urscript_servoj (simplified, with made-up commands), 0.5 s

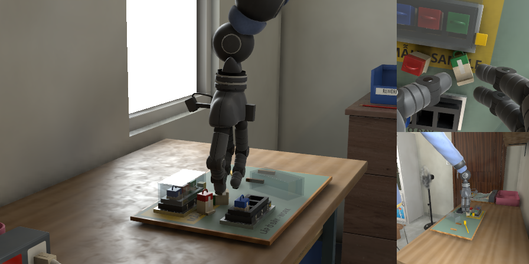R joints 122 -5 -129 93 -46 26 -79, 749 184 63, 5 2 -100, -5 -100 -2, 27, tips 0 -25 176, 15 24 178, -15 25 178. Torso joints 545. Camera 448 1283 406, 30 -93 -21, -95 -31 0
servoj([2.1296, -0.0825, -2.2488, 1.6286, -0.8084, 0.4618, -1.3724])
rq_move(209)
set_thumb([0.000, -0.025, 0.176])
set_index([0.015, 0.024, 0.178])
set_middle([-0.015, 0.025, 0.178])
set_torso([0.545])

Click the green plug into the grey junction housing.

servoj([2.1002, -0.0878, -2.2588, 1.6261, -0.8011, 0.4329, -1.3705])
set_thumb([0.000, -0.026, 0.176])
set_index([0.015, 0.024, 0.177])
set_middle([-0.015, 0.024, 0.177])
